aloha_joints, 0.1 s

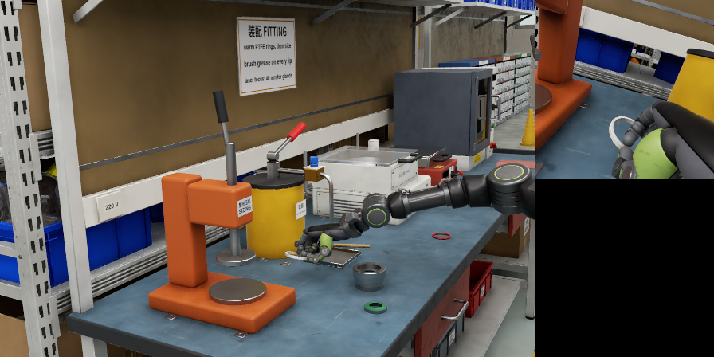R joints 103 36 63 67 -85 -21 50, 711 -92 910, 24 46 -86, 97 -12 21, 0, tips 19 40 96, 22 57 95, 6 50 65, -12 47 59, -25 45 54. Torso joints 692. Camera -90 1096 1426, 59 -78 -21, -80 -60 -4
[1.802, 0.630, 1.094, 1.169, -1.483, -0.373, 0.871, 0.00, 0.019, 0.040, 0.096, 0.022, 0.057, 0.095, 0.006, 0.050, 0.065, -0.012, 0.047, 0.059, -0.025, 0.045, 0.054, 0.692]

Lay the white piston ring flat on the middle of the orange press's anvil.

[1.869, 0.489, 1.010, 1.188, -1.810, -0.432, 1.457, 0.00, 0.019, 0.042, 0.095, 0.023, 0.056, 0.094, 0.006, 0.050, 0.065, -0.012, 0.047, 0.059, -0.025, 0.045, 0.054, 0.694]
